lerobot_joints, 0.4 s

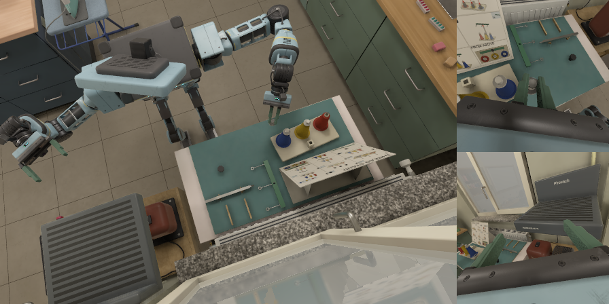R joints 41 65 53 121 -78 70 0, 418 -440 1218, 88 47 -7, 47 -88 -2, 110. L joints 105 99 -62 124 -75 53 -9, 463 393 985, 59 -40 -70, -56 -83 0, 16. Torso joints 334. Base. Camera 858 123 2037, -30 4 -95, 35 94 -7
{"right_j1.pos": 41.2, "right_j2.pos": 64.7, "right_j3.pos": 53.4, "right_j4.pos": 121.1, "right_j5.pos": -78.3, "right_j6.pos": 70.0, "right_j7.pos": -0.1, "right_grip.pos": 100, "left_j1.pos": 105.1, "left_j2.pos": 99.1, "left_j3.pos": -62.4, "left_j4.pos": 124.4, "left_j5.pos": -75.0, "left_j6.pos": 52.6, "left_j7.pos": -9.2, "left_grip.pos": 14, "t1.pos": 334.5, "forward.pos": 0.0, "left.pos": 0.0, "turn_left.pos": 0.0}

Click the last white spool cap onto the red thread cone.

{"right_j1.pos": 41.2, "right_j2.pos": 64.6, "right_j3.pos": 53.4, "right_j4.pos": 121.1, "right_j5.pos": -78.3, "right_j6.pos": 70.0, "right_j7.pos": -0.1, "right_grip.pos": 100, "left_j1.pos": 101.7, "left_j2.pos": 103.5, "left_j3.pos": -61.7, "left_j4.pos": 115.1, "left_j5.pos": -78.6, "left_j6.pos": 50.5, "left_j7.pos": -5.1, "left_grip.pos": 0, "t1.pos": 334.5, "forward.pos": -0.1, "left.pos": 0.2, "turn_left.pos": 0.0}
